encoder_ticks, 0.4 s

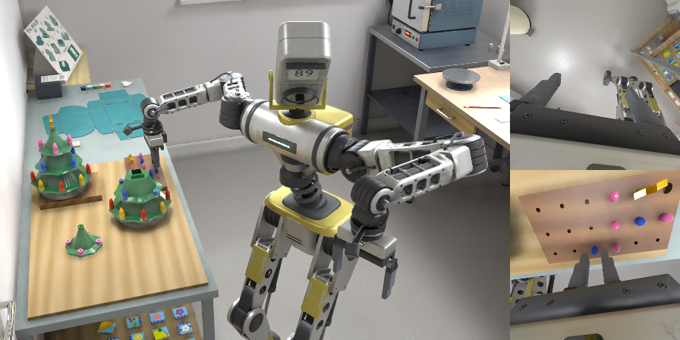R joints 101 138 -109 108 -102 82 -1, 87 -585 871, 0 0 -100, -45 -89 0, 21. L joints -3 115 9 102 116 -91 15, 359 435 1105, 0 0 -100, 0 -100 0, 110. Torso joints 418. Base. Camera 1221 917 1942, -64 -58 -51, -67 74 0
3198,3623,808,3281,889,2979,2036,21,2018,3361,2155,3204,3369,1015,2214,110,418,0,0,2048

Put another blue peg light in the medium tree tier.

3183,3607,752,3262,883,2911,2041,21,2019,3361,2155,3204,3370,1015,2213,110,418,0,0,2048
